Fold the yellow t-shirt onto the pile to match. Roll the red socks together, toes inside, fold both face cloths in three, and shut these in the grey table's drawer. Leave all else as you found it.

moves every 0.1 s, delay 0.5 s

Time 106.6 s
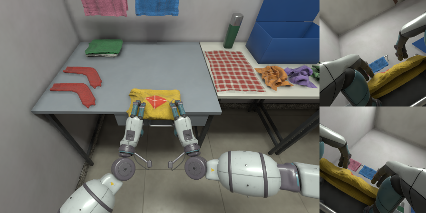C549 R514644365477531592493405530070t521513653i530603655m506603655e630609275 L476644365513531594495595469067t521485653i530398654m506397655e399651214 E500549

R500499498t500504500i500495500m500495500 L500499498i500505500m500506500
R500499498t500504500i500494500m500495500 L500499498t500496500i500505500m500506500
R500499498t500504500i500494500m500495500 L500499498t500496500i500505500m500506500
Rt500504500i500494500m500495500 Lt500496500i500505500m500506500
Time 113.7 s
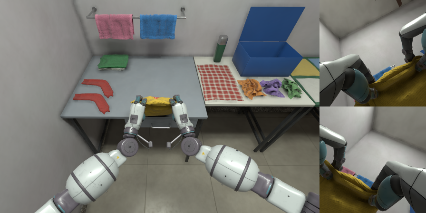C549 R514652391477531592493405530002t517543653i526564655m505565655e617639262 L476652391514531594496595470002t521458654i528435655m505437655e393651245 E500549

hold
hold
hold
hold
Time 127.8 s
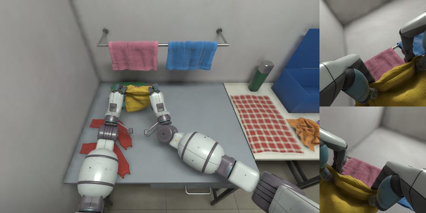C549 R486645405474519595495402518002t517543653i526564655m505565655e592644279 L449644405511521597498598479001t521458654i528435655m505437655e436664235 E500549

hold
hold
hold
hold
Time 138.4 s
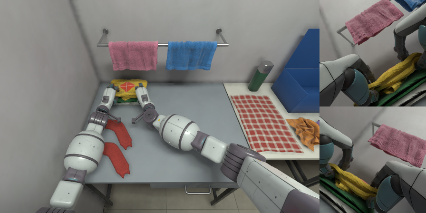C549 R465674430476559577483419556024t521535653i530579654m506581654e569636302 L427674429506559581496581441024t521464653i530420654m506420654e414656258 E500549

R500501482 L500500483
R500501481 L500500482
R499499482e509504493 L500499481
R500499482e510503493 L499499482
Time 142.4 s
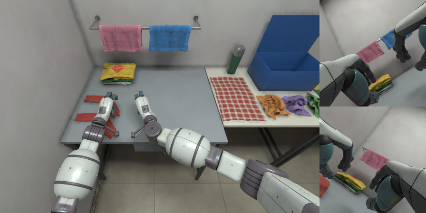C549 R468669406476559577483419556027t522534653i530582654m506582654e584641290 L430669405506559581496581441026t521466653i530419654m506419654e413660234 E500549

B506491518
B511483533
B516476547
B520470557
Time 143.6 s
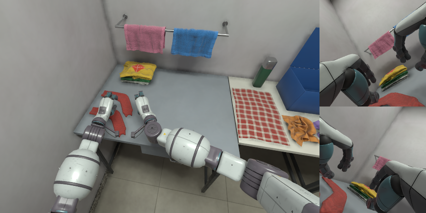C549 R468669406476559577483419556027t522534653i530582654m506582654e583641290 L430669405506559581496581441026t521466653i530419654m506419654e413660234 E500549

hold
hold
hold
hold
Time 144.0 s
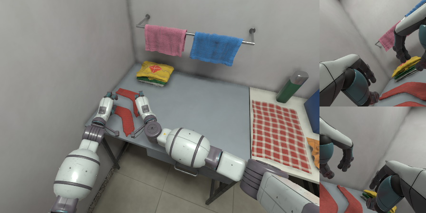C549 R467669405476559577483419556027t522534653i530582654m506582654e583641289 L430669405506559581496581441026t521466653i530419654m506419654e412660233 E500549

hold
hold
hold
R502499497498499499500t500498500i500501500m500502500 L501499502499500500500t500502500i500498500m500498500
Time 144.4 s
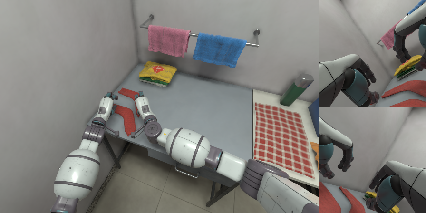C549 R468669406476559577483419556027t522534653i530582654m506582654e584641290 L430669405506559581496581441026t521466653i530419654m506419654e413660234 E500549

R504498495496499498500t500496500i500503500m500504500 L502498505497500500500t500504500i500496500m500496500
R505497494495498498500 L503497507496500500500
R505497493494498498500t500498500m500502500 L503498507496500501500
R505497493494498497500 L503499506496500501500
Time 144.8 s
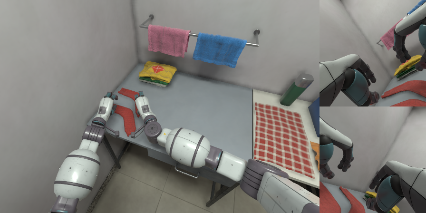C549 R468669405476559577483419556027t522534653i530582654m506582654e584641290 L430669405506559581496581441026t521466653i530419654m506419654e413660233 E500549

R504496493493498497500 L503498507496500501500
R505497493493498497500 L503497508496501500500
R506498493492497497500 L504497509495501500500
R505497492492497496500 L504497509495500500500
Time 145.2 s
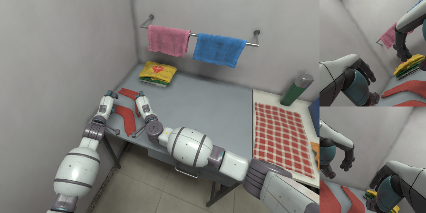C549 R469668404476562574480422559033t521531653i530584654m506585654e586640290 L431668407506561579496579439033t521469653i530416654m506415654e412660235 E500549

R506496493491497496500 L504497510494500501500
R505497492490497496500 L505497511494501501500
R506497494489496496500 L504497511493501501500
R505497494488496495500e514473521 L505498512493500500500
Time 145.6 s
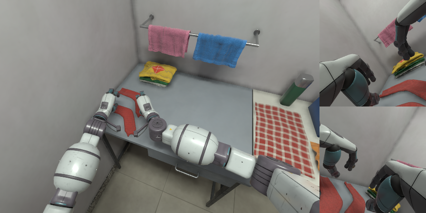C549 R471667401477570568476428565034t521531653i530585654m506585654e592636292 L432668409505566575495576435034t521469653i530415654m506415654e409659239 E500549

R505496495488496495500e513470523 L505497513492500500500
R505497496487496495500 L506497514492501501500
R504498496486495494500 L505497514491501501500
R503498498486495494500 L505499514491500501500
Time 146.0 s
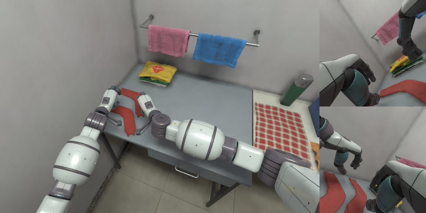C549 R473667397478578558469438572034t521531653i530585654m506585654e597630296 L434667413505571570494570429034t521469653i530415654m506415654e405656246 E500549

R502498499485495494500 L505497515491500501500
R502499500485494494500 L505498515491501501500
R501497502487493493500 L504497516490501501500
R499499504490488494500 L504498515490501501500
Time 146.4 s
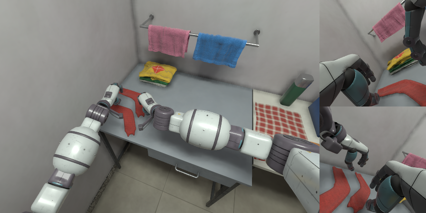C549 R475666394481588544461452579034t521531653i530585654m506585654e602620304 L436666418505578562493562422034t521469653i530415654m506415654e401653254 E500549

R497501506493484495500 L504498515490500501500e496483531
R497502509495482496500 L504498515490500501500e497483530
R495502512496481496500e491463524 L504498516490501501500e501483531
R494504514496481496500e485462525 L504500515490501500500e504485529
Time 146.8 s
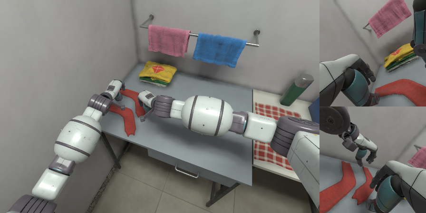C549 R476666392487596525452472583034t521531653i530585654m506585654e603608313 L438666423504585552492552415034t521469653i530415654m506415654e399648265 E500549

R493504516496482496500e480464524 L503500515491501500500
R492504517496483497500e476469522 L503501514492501501500
R492505517497483497500 L502504513492501501500
R493506515497483496500 L502507512493501501500
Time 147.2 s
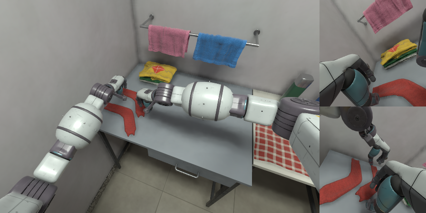C549 R476667394491599513434484574034t521531653i530585654m506585654e602595322 L440666429503592540491540409034t521469653i530415654m506415654e397642277 E500549

R493506514497484496500 L502507513494501501500
R493506512497485497500 L502509511494501501500
R493507509497486498500 L502509511494501501500
R494507508498488498500 L502510509495501501500
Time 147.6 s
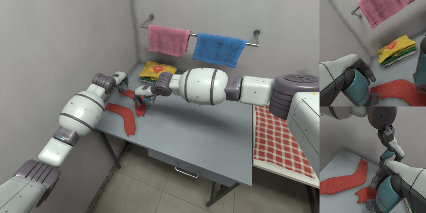C549 R473669399495600506417492555034t521531653i530585654m506585654e594581331 L441666435503596528489528405034t521469653i530415654m506415654e399636288 E500549

R494507507500491499500 L502510509495501501500
R496508506500493500500 L501511508495501500500
R496510505500493500500 L501510507496501500500
R496509506500493500500 L501509506496500501500
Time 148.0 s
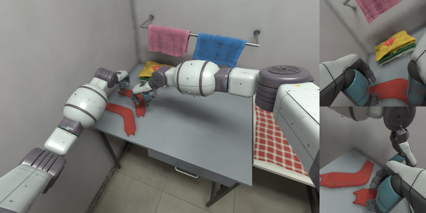C549 R470671405499600502407498536034t521531653i530585654m506585654e584580335 L442670439502598518487518402034t521469653i530415654m506415654e402632295 E500549

R495509505500494500500e484506501 L501509506496500501500
R497508505500495500500e486504501 L501508506497500501500
R497507504501495500500 L501508505497501500500
R497509503500495500500 L501508504497501500500
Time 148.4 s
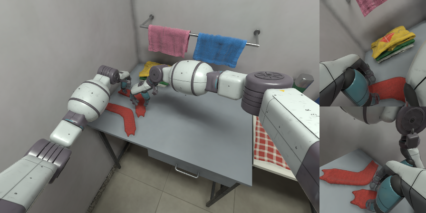C549 R468674407500600500403500522034t521531653i530585654m506585654e576585335 L443674442502599511486511402034t521469653i530415654m506415654e406628302 E500549

R497508503500496500500 L500507505497501501500
R497508503500496500500 L500507505498500501500
R498507503500497500500 L500507504498500501500
R498504501500498500500
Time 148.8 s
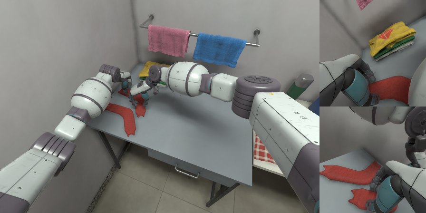C549 R466677410500600500401500514034t521531653i530585654m506585654e570588335 L443678445501600505485505401034t521469653i530415654m506415654e410625306 E500549

R499501501
hold
hold
hold
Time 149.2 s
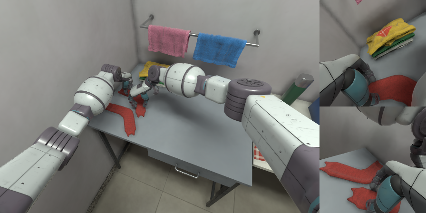C549 R466681411500600500400500507034t521531653i530585654m506585654e564591335 L443681446500600501484501401034t521469653i530415654m506415654e412623309 E500549

hold
hold
R501500501
hold
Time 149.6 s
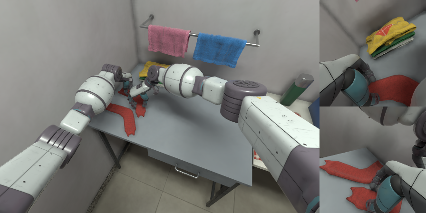C549 R465682412499600500400499505034t521531653i530585654m506585654e562592335 L443682447500600500484500401034t521469653i530415654m506415654e413622310 E500549

R501500500
hold
hold
hold
R500502501500499499500 L500502501
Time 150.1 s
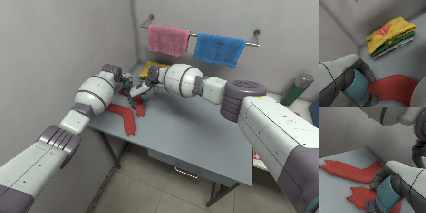C549 R465682412500600500400500506034t521531653i530585654m506585654e562592335 L443682447500600500484500401034t521469653i530415654m506415654e413622310 E500549

R500505502500498499500 L500506501500501500500
R499509504500497500500 L501510502
R499512505500496500500 L501513503500502500500
R498513505500496500500 L501512503500502500500
R499511504500497500500 L501511503500502500500
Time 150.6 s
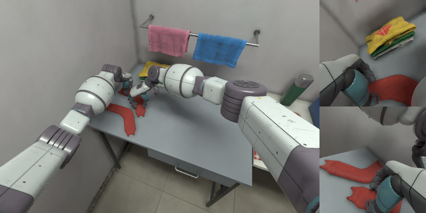C549 R465682412500600500400500505034t521531653i530585654m506585654e562592335 L443682447500600500484500401034t521469653i530415654m506415654e413622310 E500549

R499508502500498500500 L501508502
R500505502 L501505500
R500503501 Li500499501
hold
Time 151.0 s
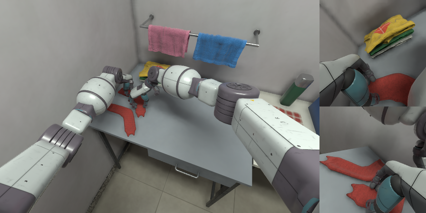C549 R465686413500600500400500501034t521531653i530585654m506585654e558594334 L444686448500600500482500402034t521469653i530415654m506415654e415622311 E500549

Lt500500501
R500503500
Ri500501501 L500503500
Lm500499501
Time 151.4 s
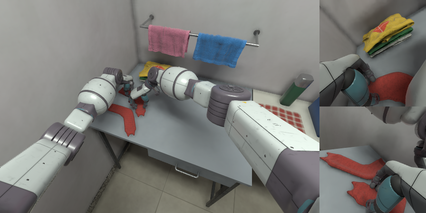C549 R465688415500600500400500498034t522531653i530585654m506585654e552596334 L444688449500600501481501402034t521469653i530415654m506415654e416621313 E500549

Rm500501501
Lt501500500
Lt501500499i501498500
Rt500502500i500498500m500499501 Lt501497499i501501500m500502500
Rt500505500i500494500m500495500 Lt500494500i500505500m500505500
R501502501 Lt500496500i500504500m500505500
Rt500505500i500494500m500495500 L500502500t500497500i500505500m500505500
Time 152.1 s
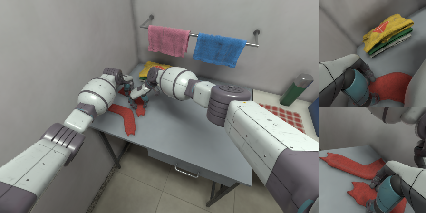C549 R465688415500600500400500499034t521531653i530584655m506585654e552596334 L444688449500600501481501402033t521469654i530415655m506415655e416622313 E500549

R501501501t500505500i500494500m500495500 Lt500496500i500505500m500505500
Ri500494500m500495500 Lm500505500
R501502501t500505500i500494500m500495500 Li500505500m500505500
Rt500505500i500494500m500495500 L499502500t499496500i500505500m500505500
Rt500505500i500494500m500495500 Lt499496500i500505500m500505500
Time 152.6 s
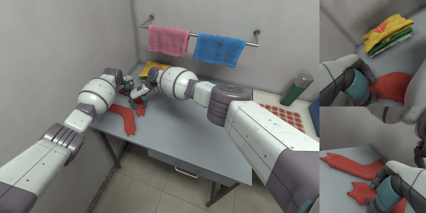C549 R465688414500600500400500498024t521535653i530579655m506580654e552596334 L444688449500600501481501402024t522464653i530419654m506420654e416622312 E500549

Rt500505500i500494500m500495500 Lt500495500i500505500m500505500
Rt500505500i500493500m500495500 Lt500495500i500505500m500505500
Rt500505500i500493499m500495500 L500503500t500495500i500505500m500505500
R500503500t500506500i500494499m500495500 Lt500495500i500505500m500505500
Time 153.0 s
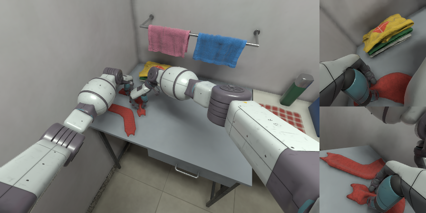C549 R465688414500600500400500498014t521539653i530572655m506575654e552596334 L444688449500600501481501402016t522461653i530424655m506425654e416622312 E500549

Rt500506500m500494500 Lt500494500i500505500m500505500
Rt500502499m500494500 Lt500494500i500505500m500505500
Rt500507498i500495498m500498499 Lt500492499i500506499m500505500
Rt501513496i500491497m500497498 L500504500t500492498m500502499
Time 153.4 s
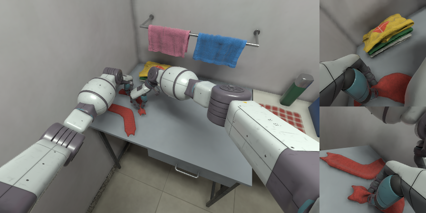C549 R465688415500600500400500498002t521545654i530566656m506569655e552596334 L444688449500600501481501402005t522456654i530431655m506431655e416622312 E500549

Rt502518495i499488496m500496497 Lt500486496i499509497m500504498
R501503500t502520494i499487495 Lt501480493i499513495m501506497
Rt502519494 Lt501479493
L499503500
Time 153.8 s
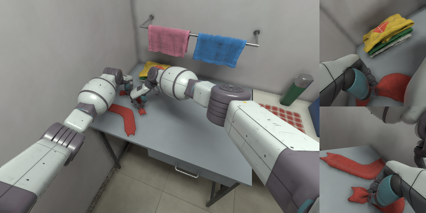C549 R464688415500600500400500498000t521545654i530564655m506564655e552596334 L444688449500600501481501402000t522454655i530434656m506437655e416621313 E500549

hold
hold
R500502500
hold
hold
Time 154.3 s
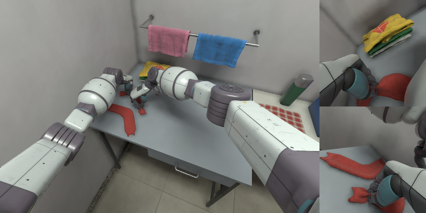C549 R465688415500600500400500498000t521547654i531564655m505564654e552596334 L444688449500600500481500402000t522454655i530435656m506438655e417621313 E500549

hold
R501503500
hold
hold
hold
hold
hold
L499504500
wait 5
R500499500 L499500500
R500496500 L499496500
R500491500 L499492500
R500488500 L500488500
R500486499 L500487499
R500487498 L500488499
R500487498 L499488499499500500500
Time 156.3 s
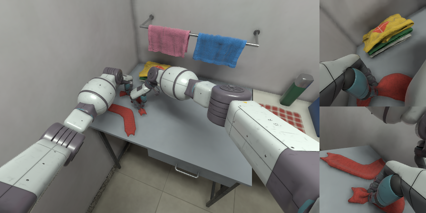C549 R465688414500600500400500498000t521548654i531564655m505564654e552596334 L444687448500600500481500402000t522454655i530435656m506438655e416621312 E500549

R500488498 L499488499
R499491498 L499490498
R499493497500499500500 L499494496
R498496493 L497497493
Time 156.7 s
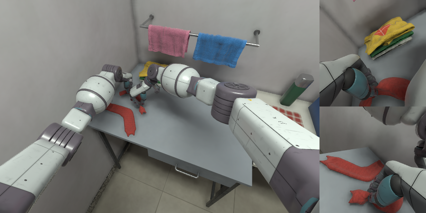C549 R465683414500600500400500498000t521548654i531564655m505564654e555594335 L444682448500600501481501402000t522454655i530435656m506438655e415621312 E500549

R496497489500498500500 L495498489500499499500
R493499483e509497500 L492499482499498499500
R491499478499498500500e512497500 L490500477499498500500
R490499474499498500500e514497499 L487499472500498500500
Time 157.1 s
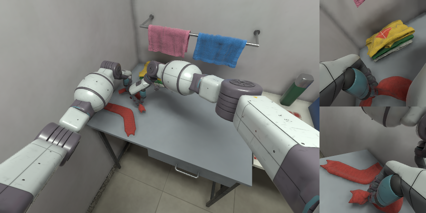C549 R464678413500600500400500498000t521548654i531564655m505564654e559591335 L443677447500600500481500402000t522454655i530435656m506438655e413621311 E500549

R489500470 L487501468500498500500
R488500469500498500500 L485500468
R488498470 L486499469499499500500
R490501471 L486501469499499500500
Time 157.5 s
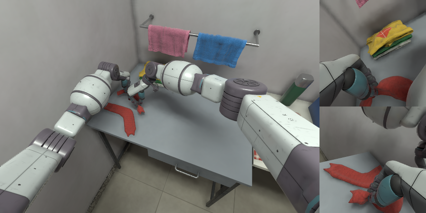C549 R463677408500600500400500496000t521548654i531564655m505563654e562591335 L441676442500600500483500402000t522454655i530435656m506438655e409623308 E500549

R490502472499499501500e508499499 L488501471499498500500
R491501476 L488500474
R492499479 L490500477
R493501480499499500500 L490502479
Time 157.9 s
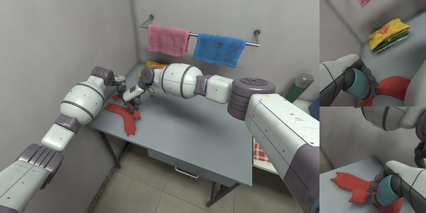C549 R458676397500600501400501494000t521548654i531564655m505563654e567590335 L436676430500600500485500401000t522454655i530435656m506438655e400629297 E500549

R493501483 L492502482499499499500
R495500490500499500500 L495499490
L498501496500500500500
hold
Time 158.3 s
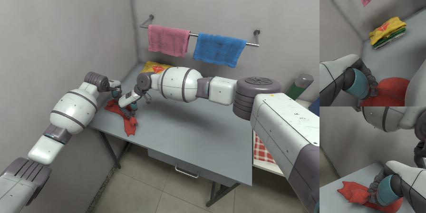C549 R454676387500600500400500493000t521548654i531564655m505563654e571589335 L431676419500600500487500401000t522454655i530435656m506438655e392633287 E500549

R501501500
hold
hold
hold
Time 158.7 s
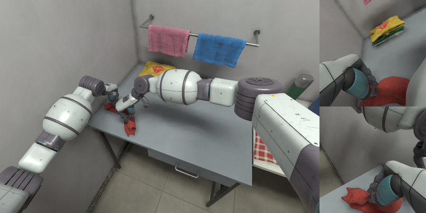C549 R452676381500600500400500491000t521548654i531564655m505563654e572589335 L429676413501600500488500401000t522454655i530435656m506438655e388634280 E500549

hold
L500500500
hold
hold
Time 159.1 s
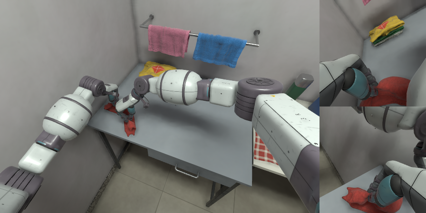C549 R452676381500600500400500491000t521548654i531564655m505563654e572589334 L429676413500600500487500401000t522454655i530435656m506438655e388634280 E500549

hold
R500503500 L500503500
R500507500 L500507500
R500511499 L500511500
R500513499 L500512500
R500514499 L500514500
R500515499 L500515499
R500515499 L500515499
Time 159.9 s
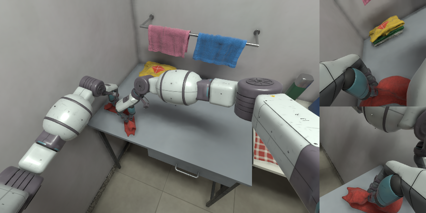C549 R452678381500600500400500491000t521548654i531564655m505563654e572590334 L429677413500600500487500401000t522454655i530435656m506438655e388635280 E500549

R500513499 L500513499
R500510500 L500510500
R501508500 L500508500
R500506500 L500505500
